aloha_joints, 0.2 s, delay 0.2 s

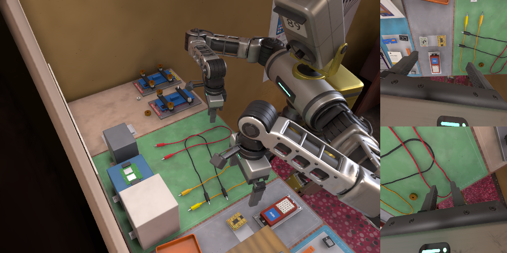R joints 90 35 -78 124 97 -100 98, 326 -93 85, 1 0 -100, -14 -99 0, 30. L joints 126 60 -98 106 -66 108 -132, 380 279 217, 0 0 -100, 0 -100 0, 110. Torso joints 280. Base. Camera 607 609 794, -19 -67 -71, -96 28 -1
[2.201, 1.046, -1.702, 1.842, -1.148, 1.882, -2.299, 1.00, 1.579, 0.607, -1.357, 2.168, 1.692, -1.750, 1.711, 0.28, 0.280, 0.000, 0.000, 0.000]

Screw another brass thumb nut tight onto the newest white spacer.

[2.203, 1.045, -1.700, 1.839, -1.145, 1.885, -2.300, 1.00, 1.614, 0.282, -1.403, 2.038, 1.687, -1.708, 1.558, 0.28, 0.279, 0.000, 0.000, 0.000]
